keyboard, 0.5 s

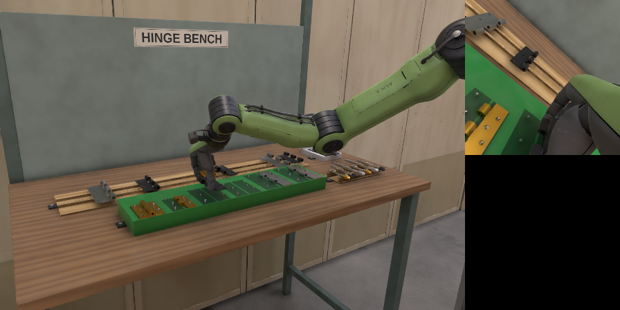R -68 349 901, 7 100 6, -53 -1 85, 33, tips 14 14 124, 13 79 125, 6 45 63, -10 43 55. Base. Camera 431, 1 29 96, 100 -2 0

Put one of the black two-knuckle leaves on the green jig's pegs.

> d7 f17 w7 i1 l1 x15
